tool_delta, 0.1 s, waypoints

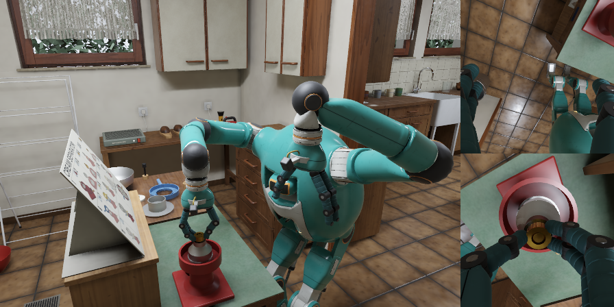R -94 497 755, 0 100 -1, -100 0 -1, 19, tips 0 -19 145, 12 17 146, -12 18 147. L 158 329 614, 0 100 1, -68 -1 73, 126, tips 0 75 145, 12 -74 147, -12 -74 147. Base. Camera 685, 0 32 95, 100 1 0

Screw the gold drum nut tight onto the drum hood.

R499501500499500577485t500514494i500491497m500488496 L500501500 B500500500
